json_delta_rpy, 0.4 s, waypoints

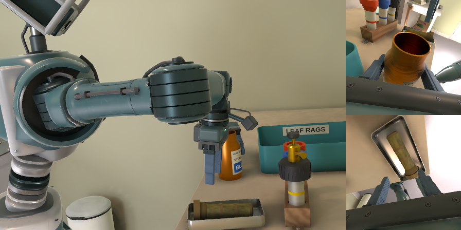R 359 -234 937, -9 6 -99, -60 -80 1, 63. L 507 -8 900, -24 -91 -35, -97 25 1, 72. Base. Camera 15 -1061 1280, 30 93 -21, 94 -32 -11

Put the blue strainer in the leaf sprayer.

{"right": {"position": {"x": 56.0, "y": -12.1, "z": 36.6}, "rotation": {"roll": -1.7, "pitch": -1.1, "yaw": -16.9}}, "left": {"position": {"x": -0.2, "y": 0.0, "z": 0.0}, "rotation": {"roll": -0.1, "pitch": -0.1, "yaw": 0.1}, "grip": 0.57}, "base": {"forward": 0.0, "left": 0.1, "turn_left": 0.0}}
